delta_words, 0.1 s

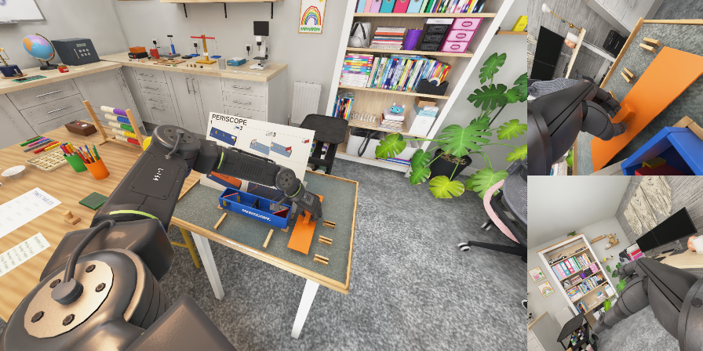R 528 228 -30, -19 15 97, 92 -31 23, 81, tips 13 -10 103, 18 89 104, 3 90 105, -11 90 102, -24 88 86. L 153 550 451, 12 96 26, -92 0 40, 14, tips 13 -24 104, 20 -51 105, 5 -51 105, -8 -33 49, -18 -33 44. Base. Head 40 39. Camera 594, 0 63 77, 100 0 0

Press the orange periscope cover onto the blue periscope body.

R right 0 tipaway 0 L left 8 up 27 near 35 tipaway 0 close 14t501490497i499506499m500505498r500499498l500499499 E499500
